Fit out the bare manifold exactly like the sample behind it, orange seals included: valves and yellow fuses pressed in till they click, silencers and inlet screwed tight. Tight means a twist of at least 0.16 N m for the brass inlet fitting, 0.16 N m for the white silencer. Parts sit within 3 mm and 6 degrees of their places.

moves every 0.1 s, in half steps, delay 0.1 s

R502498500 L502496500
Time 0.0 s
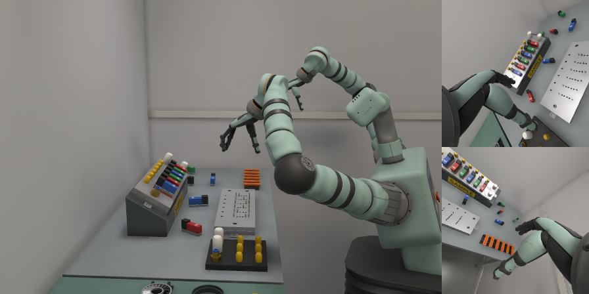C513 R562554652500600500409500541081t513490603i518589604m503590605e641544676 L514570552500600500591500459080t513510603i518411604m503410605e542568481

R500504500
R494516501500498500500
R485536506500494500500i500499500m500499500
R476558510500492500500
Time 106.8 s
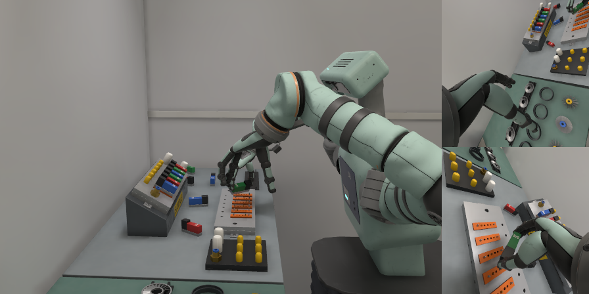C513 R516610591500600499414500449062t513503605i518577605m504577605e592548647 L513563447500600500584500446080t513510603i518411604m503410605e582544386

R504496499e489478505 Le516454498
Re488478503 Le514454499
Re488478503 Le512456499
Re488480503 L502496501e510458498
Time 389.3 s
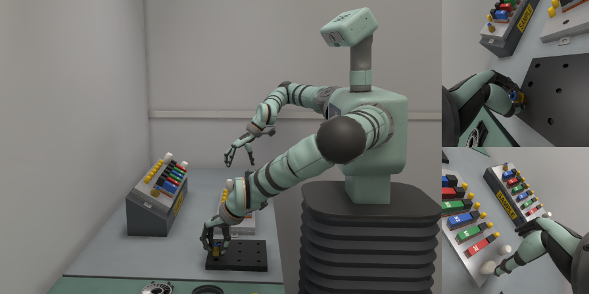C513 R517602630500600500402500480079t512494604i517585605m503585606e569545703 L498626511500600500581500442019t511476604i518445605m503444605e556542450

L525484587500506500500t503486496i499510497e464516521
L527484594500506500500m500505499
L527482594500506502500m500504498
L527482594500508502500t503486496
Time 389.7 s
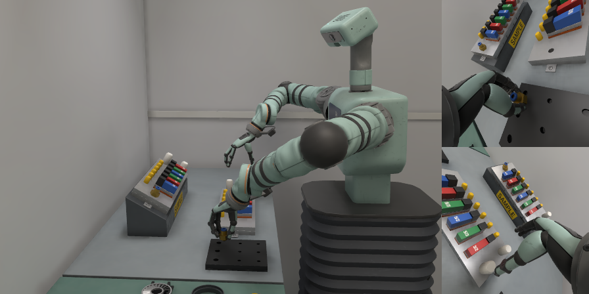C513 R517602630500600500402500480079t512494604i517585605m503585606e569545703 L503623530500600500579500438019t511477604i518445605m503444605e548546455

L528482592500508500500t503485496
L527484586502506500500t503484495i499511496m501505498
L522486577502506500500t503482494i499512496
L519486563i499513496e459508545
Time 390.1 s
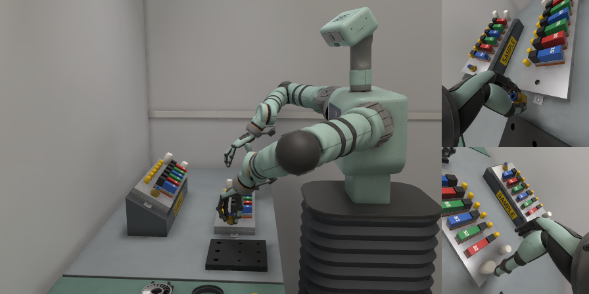C513 R517602630500600500402500480079t512494604i517585605m503585606e569545703 L507621547500600500576500435019t511477604i518445605m503444604e539551462

L515488548500504500500t504480494
L512490532t504480493m500506498
L507494519i499514495
L504496509
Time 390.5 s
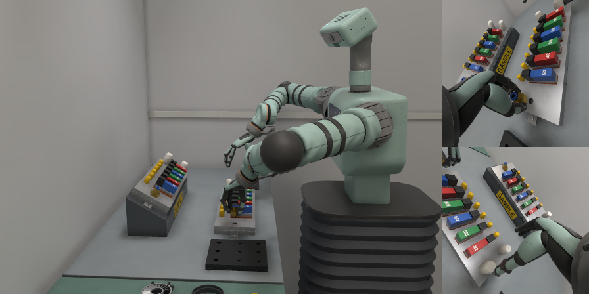C513 R517602630500600500402500480079t512494604i517585605m503585606e569545703 L510619557500600500574500433019t512476604i518444605m503445604e532552470

Lt503482494m501505499
hold
hold
Lt503483494i500513496
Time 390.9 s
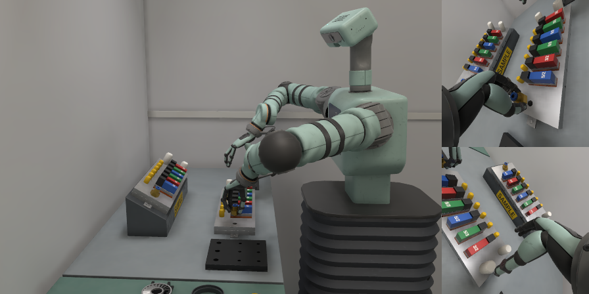C513 R517602630500600500402500480079t512494604i517585605m503585606e569545703 L510619558500600500574500433019t512476604i517445605m503444605e532553471

Lt503484495i500512496m500505498
Lm500504498
hold
Lt502485495
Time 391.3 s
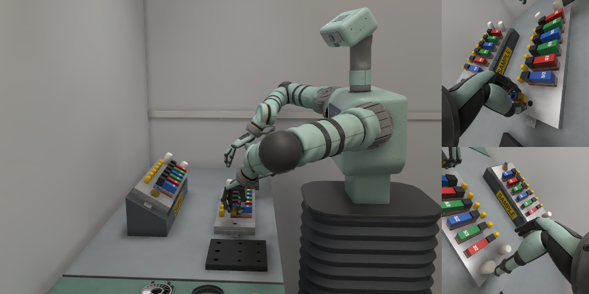C513 R517602630500600500402500480079t512494604i517585605m503585606e569545703 L510619558500600500574500433019t512476604i518445605m503445604e532553471

Lt502484495
Lt502483495i499513496
Lt503482494m501505499
Lt503481494i499514496
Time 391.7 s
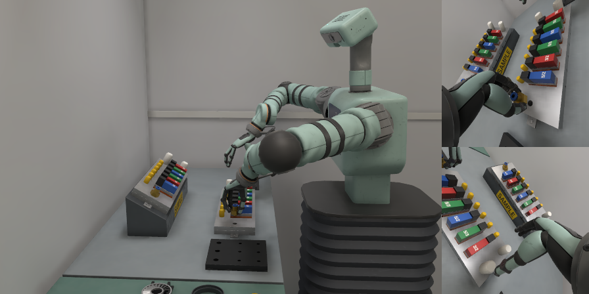C513 R517602630500600500402500480079t512494604i517585605m503585606e569545703 L510619558500600500574500433019t512476604i518445605m503445605e532553471

hold
Lt503482494
hold
Lt503484495i499512496m500504498
Lt503485496
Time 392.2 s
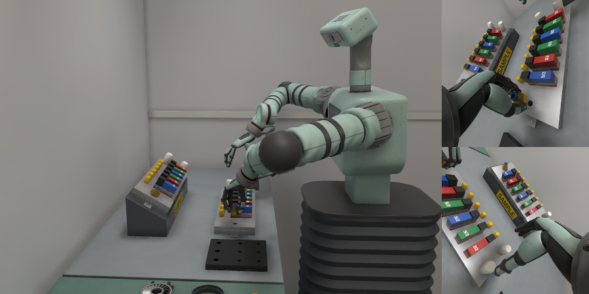C513 R517602630500600500402500480079t512494604i517585605m503585606e569545703 L510619558500600500574500433019t512476604i518445605m504445605e532553471

Lt503486496i499511496m500503499
hold
hold
Lt503484495
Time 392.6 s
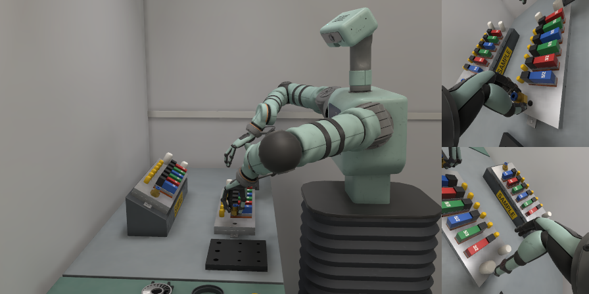C513 R517602630500600500402500480079t512494604i517585605m503585606e569545703 L510619558500600500574500433019t513477604i518445605m503445605e532553471

Lt503483495i499512496m500504499
Li499513496
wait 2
L502506500
L502514500
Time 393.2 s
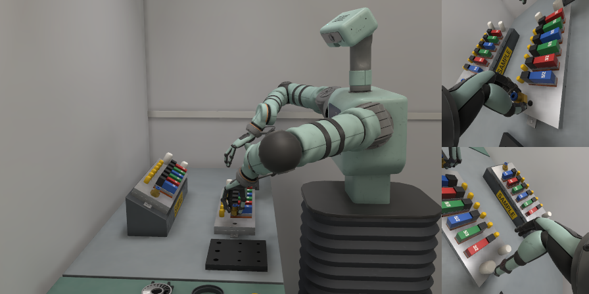C513 R517602630500600500402500480079t512494604i517585605m503585606e569545703 L510619558500600500574500433019t513476604i518444605m503445605e532553471

L502520500502500501500
L502522500t502485495i499512496
L502518500
L502512500
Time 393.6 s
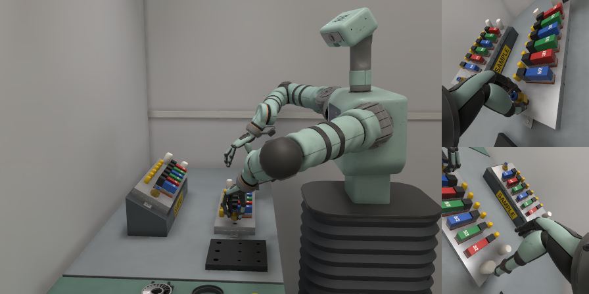C513 R517602630500600500402500480079t512494604i517585605m503585606e569545703 L510624558500600501574501433019t513476604i518444605m503445605e532557471

L502508500
L501506498
hold
hold
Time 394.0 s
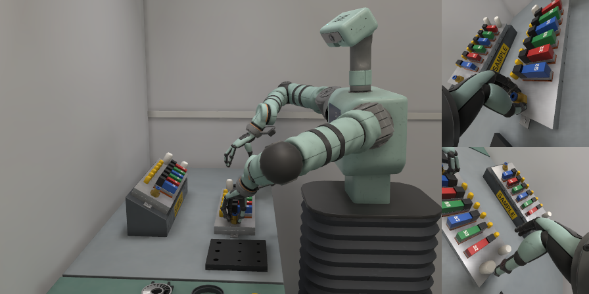C513 R517602630500600500402500480079t512494604i517585605m503585606e569545703 L510626558500600501574501433019t512477604i518445605m503445605e532559471

L504502499500544500500
L504502499498584500500
L504500499500576502500t503484495i499513496m501504499e480424519
L502498500502554500500t504483495i499514496
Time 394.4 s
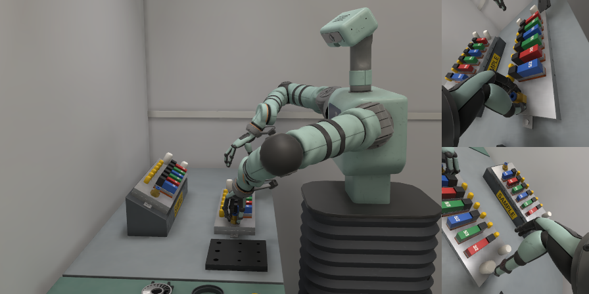C513 R517602630500600500402500480079t512494604i517585605m503585606e569545703 L510626558499600501544501410019t512476604i518444605m503445605e530548472

L504500499500546498500t504482494i499514495m501505498
L502500500498544500500e476440547
L500500498499548502500
L500500498499564502500
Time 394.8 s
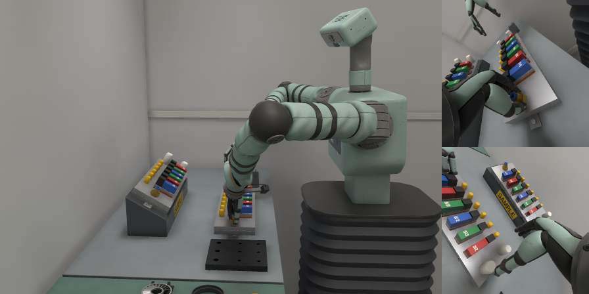C513 R517602630500600500402500480079t512494604i517585605m503585606e569545703 L510626558500600501514501401019t512476604i517445605m503445605e527537479

L501498498500580500500t502480494i500515495
L504498499502592500500t501480493e489564521
L504500501500600500500t501482494
L502500501500602502500
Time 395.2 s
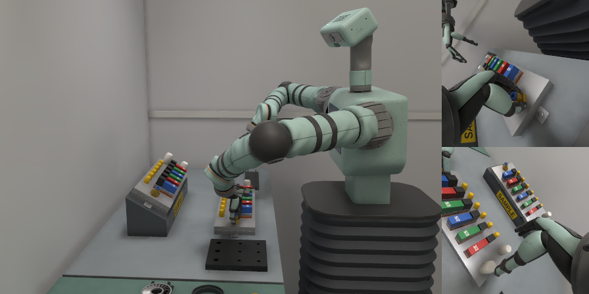C513 R517602630500600500402500480079t512494604i517585605m503585606e569545703 L510626558499600501450501413018t512475604i518444605m503444605e525552482

L504498501500602502500e469516575
L504498501499602502500
L502498500499602502500
L502498500499602502500
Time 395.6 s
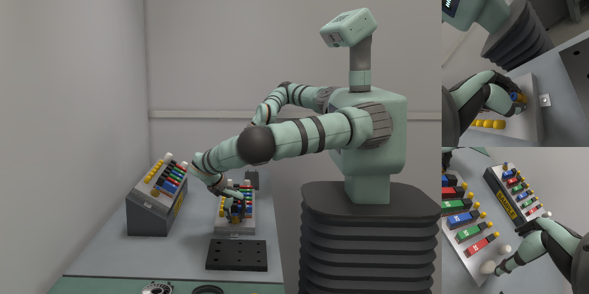C513 R517602630500600500402500480079t512494604i517585605m503585606e569545703 L510626558499600502407500463019t512476604i519445605m503445605e520554493

L502498500497602503500e486494579
L502498500499604502500t503482495i498514496m501504499
L502498500499604502500
L504498499499602502500
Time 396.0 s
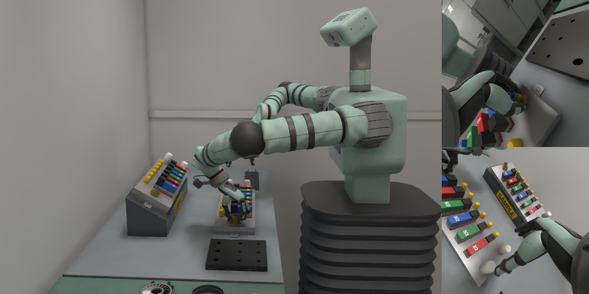C513 R517602631500600500402500480079t512494604i517585605m503585606e569545703 L510626558500600502408499538019t512476604i518445605m503445605e517554509

L502498500499602502500t502484495i499513496m500503499e497492540
L502498500499602502500t501485495i500512496
L502498500499602502500t501487496i500511496m500502499
L502498500499602502500
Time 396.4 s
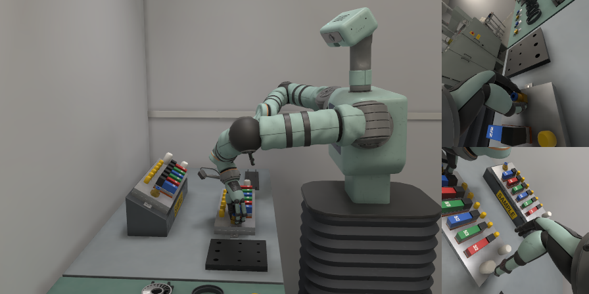C513 R517602631500600500402500480079t512494604i517585605m503585606e569545703 L510626558500600501469498595019t513477604i518444605m503445605e516553516

L502498500500602502500
L501498498500602502500t501484495i499514496m501504499
L502498500500598502500t502482494i499515495m501505498
L502498500499564502500t502481493
